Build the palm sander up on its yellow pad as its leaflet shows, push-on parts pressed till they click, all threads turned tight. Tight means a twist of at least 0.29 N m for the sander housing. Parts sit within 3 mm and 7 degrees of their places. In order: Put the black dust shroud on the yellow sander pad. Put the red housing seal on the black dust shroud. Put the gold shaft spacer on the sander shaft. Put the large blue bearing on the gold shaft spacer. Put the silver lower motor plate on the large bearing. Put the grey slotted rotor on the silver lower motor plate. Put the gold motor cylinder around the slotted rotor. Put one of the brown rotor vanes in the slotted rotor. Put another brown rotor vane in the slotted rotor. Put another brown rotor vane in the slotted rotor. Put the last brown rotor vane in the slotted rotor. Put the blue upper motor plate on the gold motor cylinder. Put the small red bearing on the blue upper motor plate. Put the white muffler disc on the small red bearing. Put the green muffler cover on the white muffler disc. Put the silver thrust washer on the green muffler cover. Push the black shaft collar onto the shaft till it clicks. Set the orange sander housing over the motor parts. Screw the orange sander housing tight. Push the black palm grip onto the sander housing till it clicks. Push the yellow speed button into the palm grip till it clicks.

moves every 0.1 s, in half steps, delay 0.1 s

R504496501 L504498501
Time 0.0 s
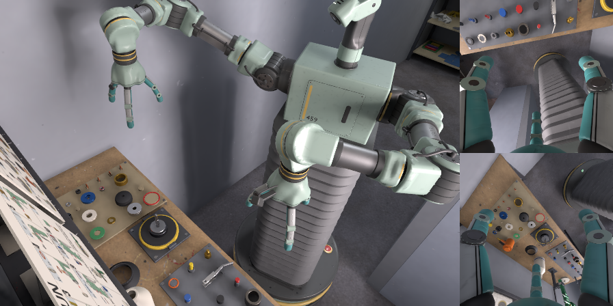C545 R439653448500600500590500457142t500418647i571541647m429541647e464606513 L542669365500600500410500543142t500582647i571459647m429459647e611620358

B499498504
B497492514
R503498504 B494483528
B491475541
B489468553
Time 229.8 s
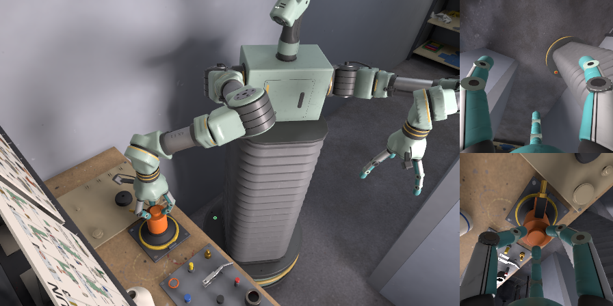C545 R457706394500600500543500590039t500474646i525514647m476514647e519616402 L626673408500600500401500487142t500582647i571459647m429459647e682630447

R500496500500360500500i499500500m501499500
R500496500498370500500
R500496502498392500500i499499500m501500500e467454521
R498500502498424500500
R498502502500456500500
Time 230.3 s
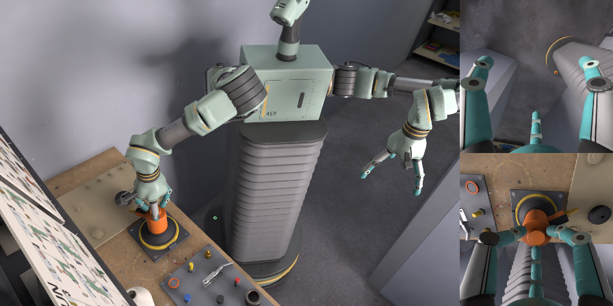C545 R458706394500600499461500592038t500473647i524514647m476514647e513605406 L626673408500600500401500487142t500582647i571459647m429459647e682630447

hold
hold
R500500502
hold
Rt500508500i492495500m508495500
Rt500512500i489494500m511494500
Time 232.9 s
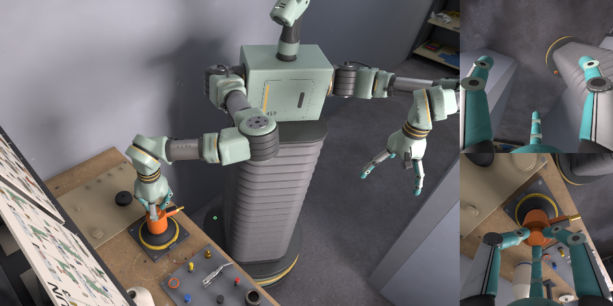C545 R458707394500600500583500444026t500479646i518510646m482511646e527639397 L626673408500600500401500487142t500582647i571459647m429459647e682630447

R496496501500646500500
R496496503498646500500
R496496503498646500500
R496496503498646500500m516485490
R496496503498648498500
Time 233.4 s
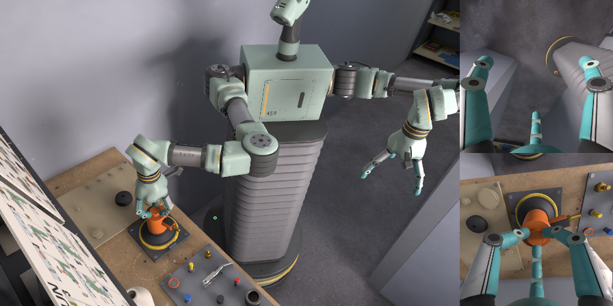C545 R458707394499600500496500400026t500479646i518510646m482511646e528651396 L626673408500600500401500487142t500582647i571459647m429459647e682630447

R496496503500648498500e494558499
R496496503500648498500
R496496503500646500500
R496496503500634500500
R498496502500612500500
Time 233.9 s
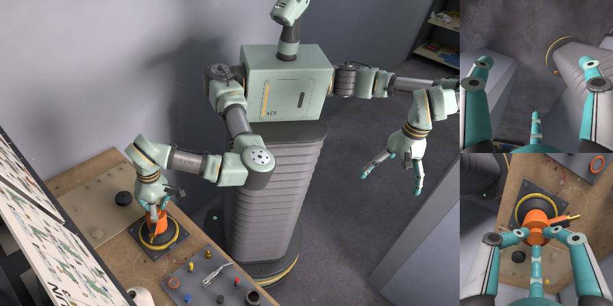C545 R458707394500600500412500452026t500479646i518510646m482510646e526663396 L626673408500600500401500487142t500582647i571459647m429459647e682629447

R498494502498580500500t500508497i491496496m509492496
Rt500501500i500500501m501500500
R499496504498520500500t500498500i502501500m499501500
Rt500497500i502501500m498501500
R498498502i502501499m498501499
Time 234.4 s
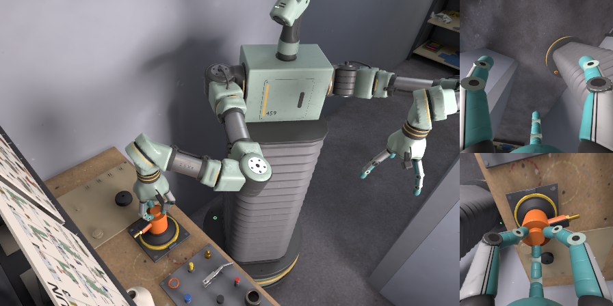C545 R458707394500600499400499494030t500476646i520511647m480512647e525667397 L626673408500600500401500487142t500582647i571459647m429459647e682629447

hold
hold
R498498502t500499500i502502500m498501500
hold
Rt500499500i502502501
Rt500499500
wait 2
R498498502500454500500e508480498
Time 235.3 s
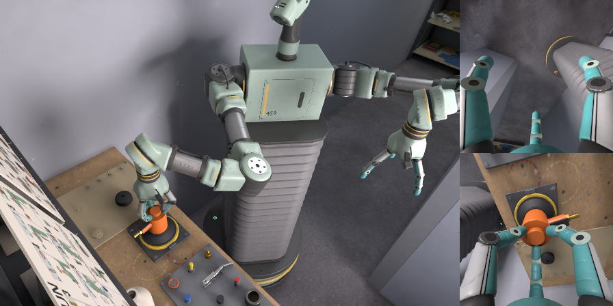C545 R458707394500600499400500495037t500473646i523513647m477513646e524667397 L626673408500600500401500487142t500582647i571459647m429459647e682629447

R498498502500408500500
R498498502500372500500
R500496502500360500500
R500496502500356500500e510440498
R498498502500354502500
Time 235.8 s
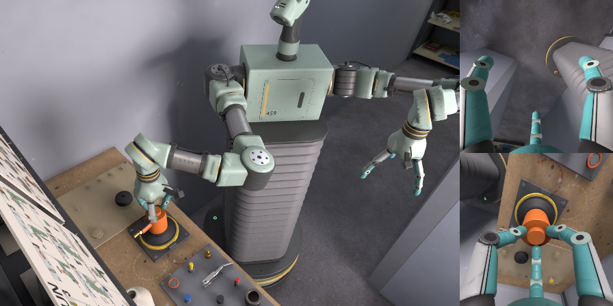C545 R458707394500600499433500425037t500473646i523513647m477513646e526657396 L626673408500600500401500487142t500582647i571459647m429459647e682630447

R498498502500354502500
R498498502500354502500e507440503
R498496500500354500500
R498498500500354500500
R498498502500354500500
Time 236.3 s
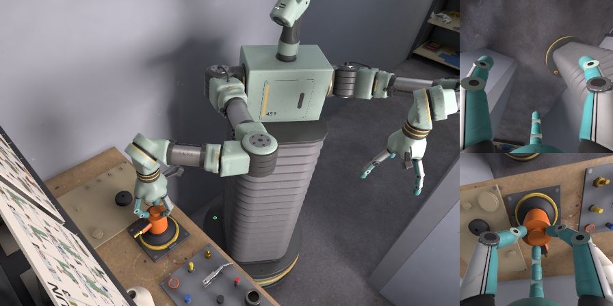C545 R458707394500600499530499404037t500473646i523513647m477513646e527644396 L626673408500600500401500487142t500582647i571459647m429459647e682630447

R498498502500354502500
R500498502500354502500e493444507
R498498502500354502500
R498498502500354500500
R498498502500354500500
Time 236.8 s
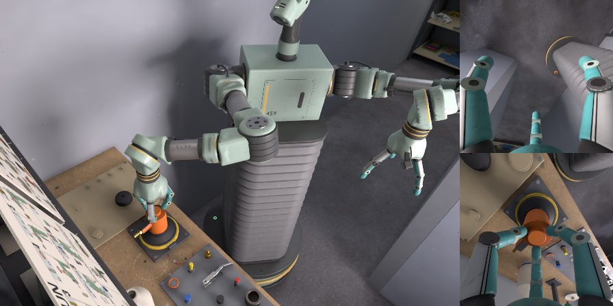C545 R458707394500600500597500476037t500473646i523513647m477513646e525632398 L626673408500600500401500487142t500582647i571459647m429459647e682629447

R500498502500354500500e486440513
R500496502500354502500
R498496502500354502500
R498498502500354500500
R498498502500354500500
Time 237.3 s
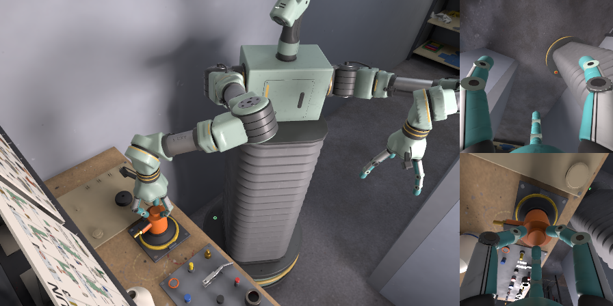C545 R458707394500600500571500571037t500473646i523513647m477513646e522620401 L626673408500600500401500487142t500582647i571459647m429459647e682630447

R498498502500352500500e469440518
R498498502500354500500
R500498502500358500500
R500498500500378500500
R500498500500402500500
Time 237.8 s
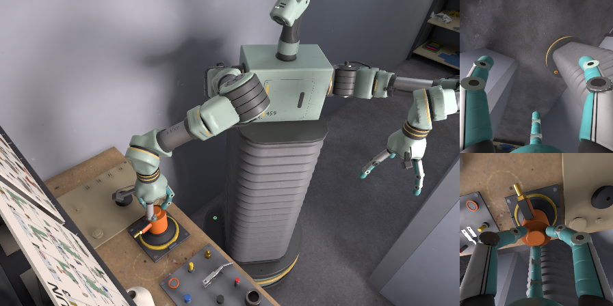C545 R458707394500600500479500598037t500473646i523513647m477513646e514608405 L626673408500600500401500487142t500582647i571459647m429459647e682630447

R498498502500438500500
hold
R498500502
hold
hold
